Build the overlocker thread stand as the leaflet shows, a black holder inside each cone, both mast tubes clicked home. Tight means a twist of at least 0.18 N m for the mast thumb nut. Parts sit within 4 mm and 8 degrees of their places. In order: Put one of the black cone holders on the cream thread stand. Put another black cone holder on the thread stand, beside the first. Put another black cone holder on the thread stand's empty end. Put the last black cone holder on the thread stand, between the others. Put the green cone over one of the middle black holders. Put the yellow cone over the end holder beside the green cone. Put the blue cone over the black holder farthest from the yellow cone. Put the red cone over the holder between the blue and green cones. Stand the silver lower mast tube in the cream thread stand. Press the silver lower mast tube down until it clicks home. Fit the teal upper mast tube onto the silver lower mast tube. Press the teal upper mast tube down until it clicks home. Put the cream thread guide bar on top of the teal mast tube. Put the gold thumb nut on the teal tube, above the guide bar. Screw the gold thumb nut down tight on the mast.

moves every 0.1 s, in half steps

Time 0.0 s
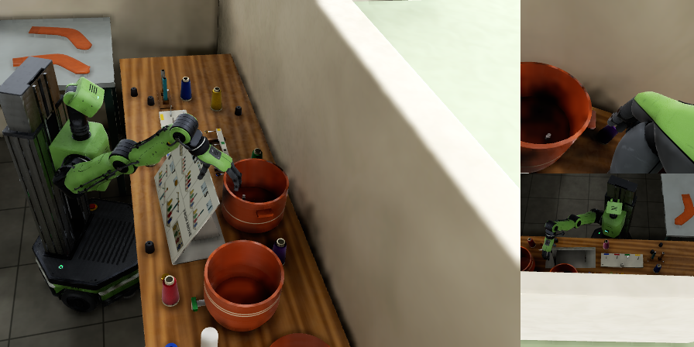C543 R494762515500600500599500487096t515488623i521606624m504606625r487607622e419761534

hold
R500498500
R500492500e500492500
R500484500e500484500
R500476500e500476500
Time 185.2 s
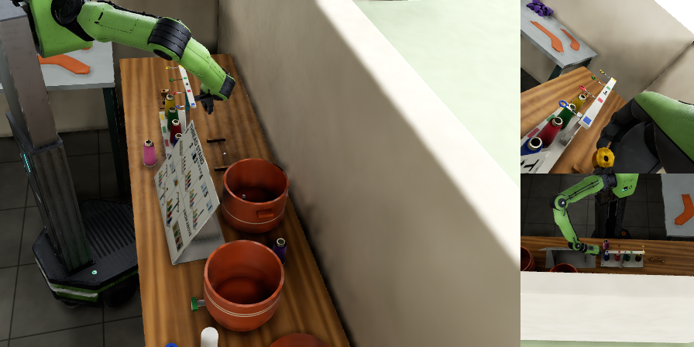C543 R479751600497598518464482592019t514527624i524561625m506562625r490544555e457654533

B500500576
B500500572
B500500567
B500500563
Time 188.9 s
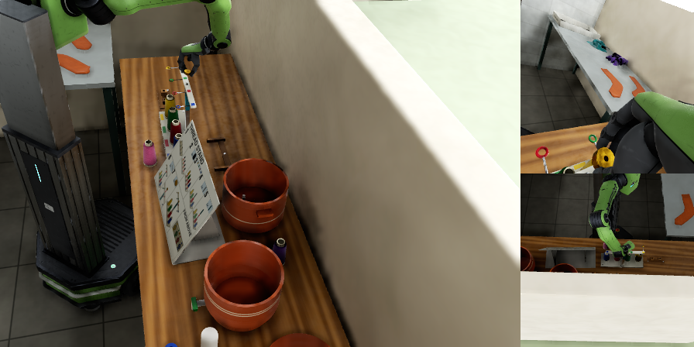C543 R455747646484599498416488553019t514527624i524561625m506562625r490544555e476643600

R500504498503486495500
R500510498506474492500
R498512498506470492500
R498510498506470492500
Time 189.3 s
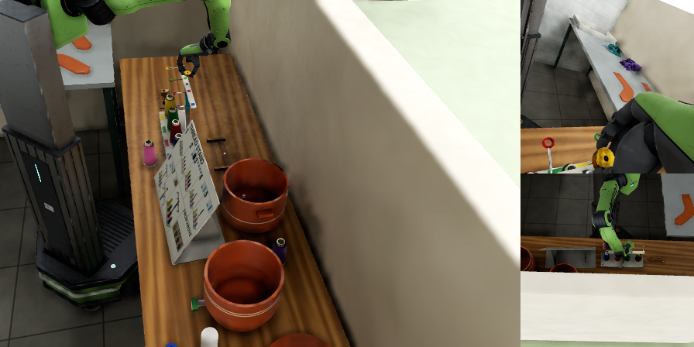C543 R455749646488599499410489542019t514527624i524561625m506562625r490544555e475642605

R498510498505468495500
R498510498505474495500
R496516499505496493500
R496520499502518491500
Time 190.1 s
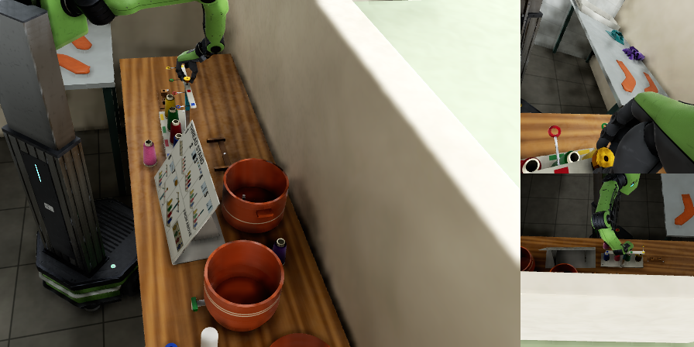C543 R455755645498600503411497546019t514527624i524561625m506562625r490544555e476645602

R498508502500524498500
R498508502502524498500
R498506500502522500500
R500506498500518500500
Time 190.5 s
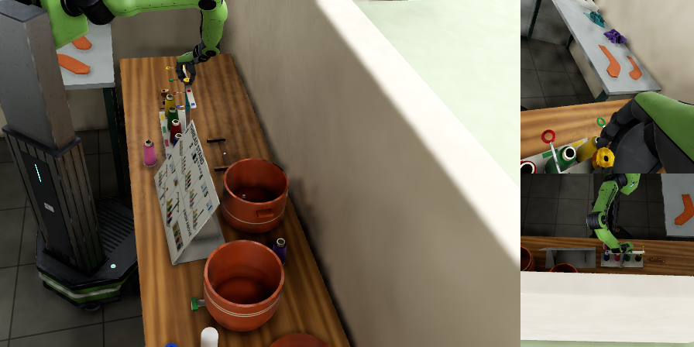C543 R455757646499600504421497561019t514527624i524561625m506562625r490544555e477647596

R500504500500510500500
R500502500500504500500
R500500500i498493498m500489495
hold
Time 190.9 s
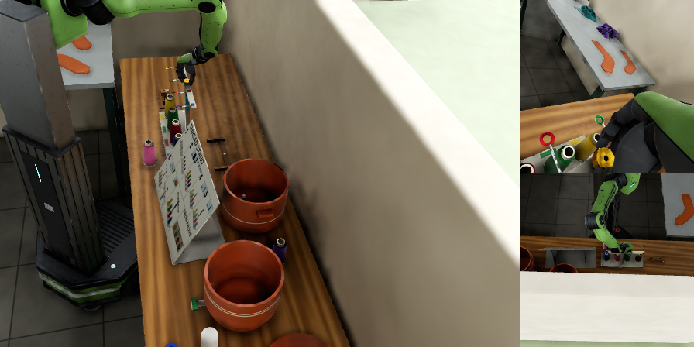C543 R455758646499600503424497565019t514527624i524561625m506562625r490544555e477648594

Rt502521494i498491497m500488494
Rt502517496i499493498m500490496
R500500500500502498500t500506499i500497499m500496499
Rt500499500i500501500m499501500
R500500498500500500500t500498500i500502500m499502500
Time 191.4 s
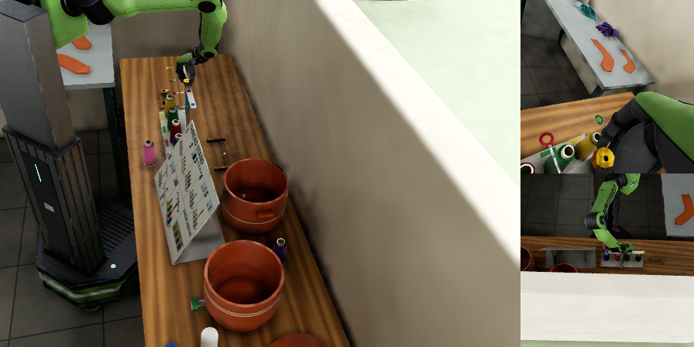C543 R455758646500600503425498566021t514526625i524562625m506563626r490544555e477648594

R500500498500498502500t500497500i500503500m500503500
R500498500500496502500t500496500i500504500m500504500
R500498500500494500500t500497500i500504500m500505500r500499503
R500498502497482497500t501495500i500508500m500508500r500499505
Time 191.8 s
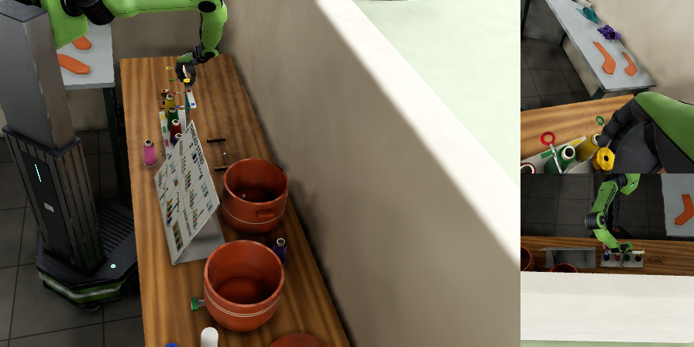C543 R455757646499600503423497564030t514522625i524566625m506568626r490543556e477648595

R500498502493470495500t501497500i500507500r500499505
R500498502495464495500r500499505
R500500502497464497500r500499505
R500500500500464498500r500498504
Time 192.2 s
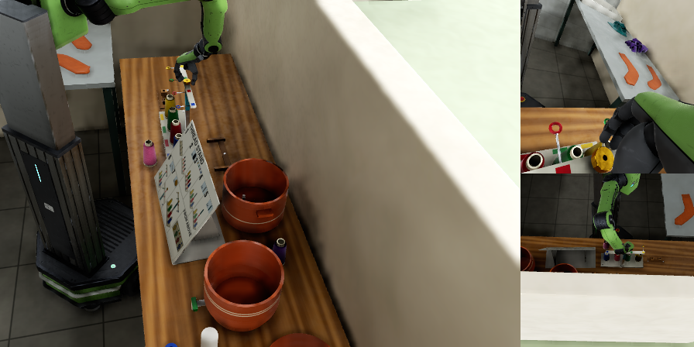C543 R455757646502600500410502543039t515520625i524573625m506574626r490541563e475644607

R500500500500466498500r500499503
R500500500500480500500
R500500500500494500500
hold
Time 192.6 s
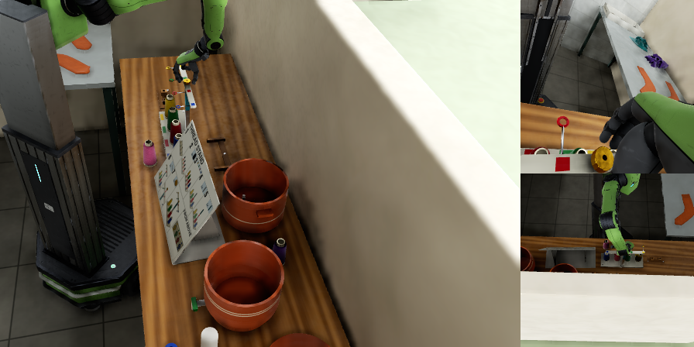C543 R455757646503600501404502528039t515519625i524573625m506574626r490540566e474643613

hold
R496498511499486494500
R491498523497474486500t500505500i500496500m500495500
R488500529496470484500t500506500m500494500
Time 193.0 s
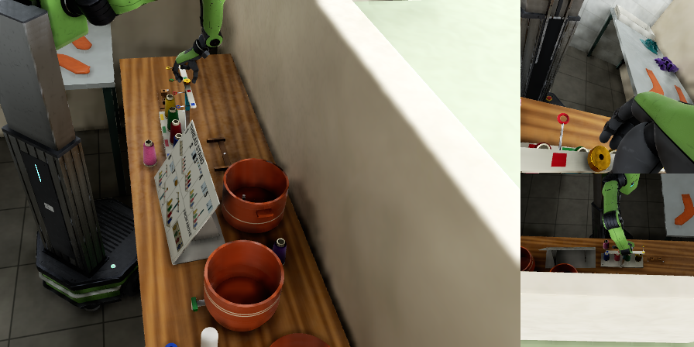C543 R454757648507600500402507518037t515520625i524572625m506573626r490540566e472641620

R487500523497474488500t500505500i500496500
R484498491501492504500t500507499i500497500m500496499r500500499
R487500460503512522500t500501500m500499500r500499500
R502500446501516531500r500500501
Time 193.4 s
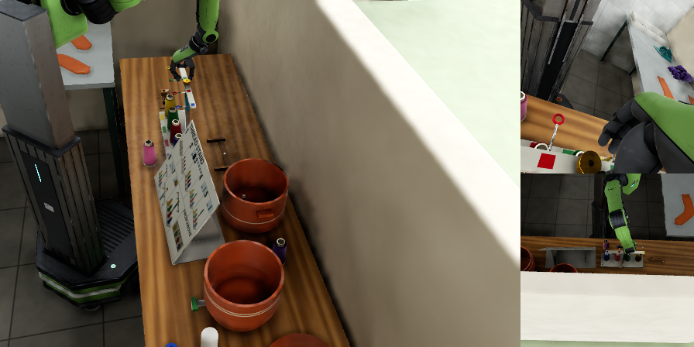C543 R452757648506600501401505511029t508524624i524568625m506567625r490540566e471641621

R514502444497512531500t508503500m500501500r500500501
R522500462499508521500t511507500
R531498491501506504500
R528498522499498488500t500501500
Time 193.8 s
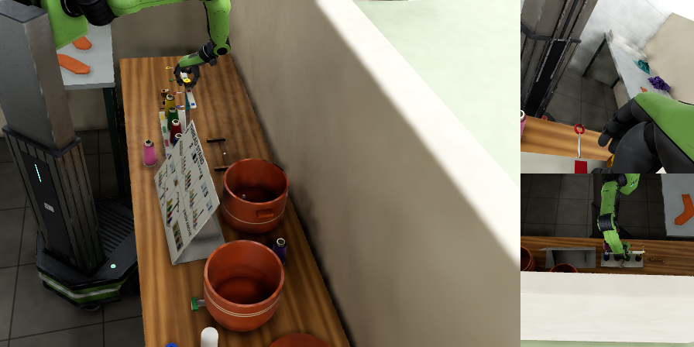C543 R456757640491600501402491518027t517526624i524567625m506569625r490540566e475647611

R520500545499490478500
R509502557499486469500t498499500m499495499
R492502555499484469500m499491498
R479502535499488480500m500494498
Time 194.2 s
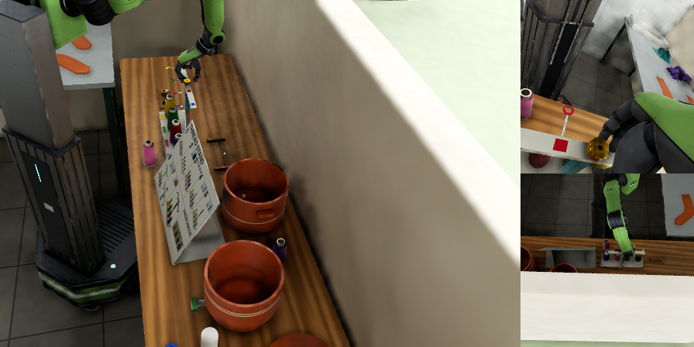C543 R457757650509600500401509507030t515526624i525573626m506568625r490540566e470641625

R469502509500494492500i498493499m500499500
R470500478502506508500i500498500
R480498455503516522500m500501501
R498500447501518531500i500501500m500501500
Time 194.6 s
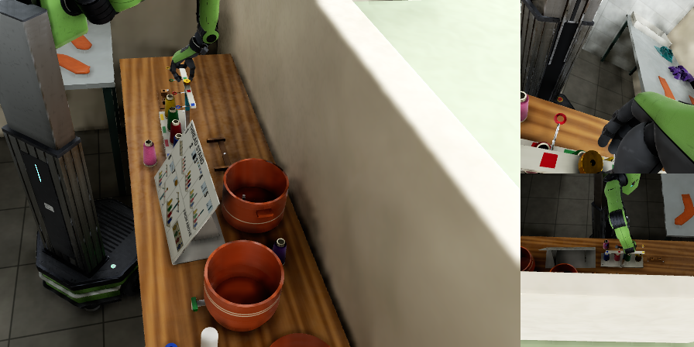C543 R452757648506600500401506511030t508522624i524567625m506567625r490540566e471641622

R513502448499514533500t508504500i500501500
R525502464499508521500t510509500
R533498491501504504500
R528498522499498488500t500501500
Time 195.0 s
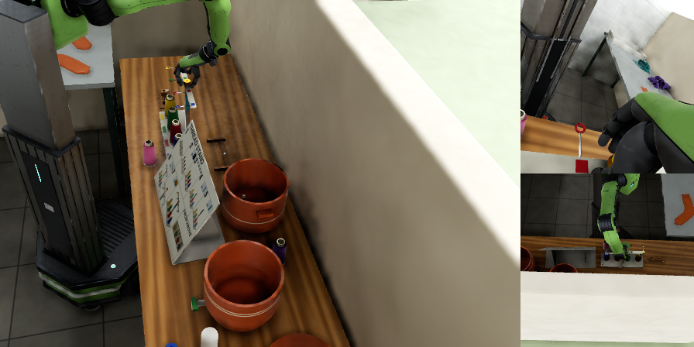C543 R456757640491600501402491518026t517527625i524568625m506569625r490540566e475646612

R518500545499490478500
R507502558500484471500m499495499
R492502557500484471500t499499500m499490498
R480502539499488480500i498494499m500492498
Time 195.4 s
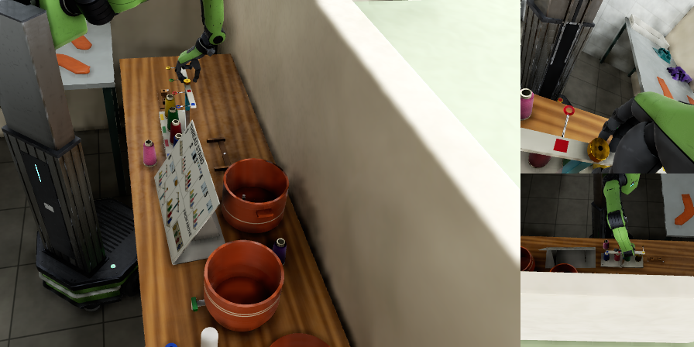C543 R457757650509600500401509507029t516526625i525573626m506568625r490540566e470641625

R469502509500494492500i498493499m500499500
R468500476502506508500i500498500
R480498455503516522500m500502501
R500500447501518531500i500501500m500501500
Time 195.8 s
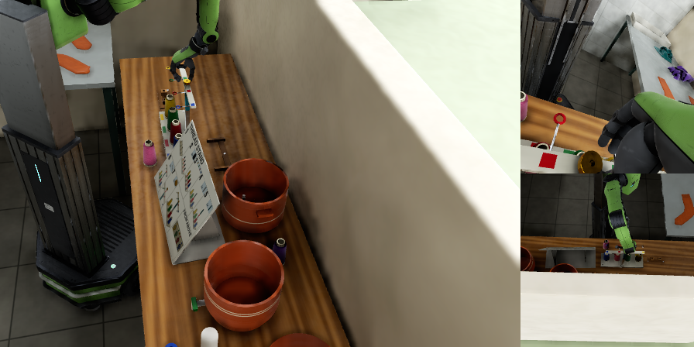C543 R452757648505600501401505511030t508522624i524567625m506567625r490540566e471641622

R514502445497514531500t508504500i500501500
R525500464498508519500t511508500
R531498491501504504500t504505499
R526498523501498487500t500501500
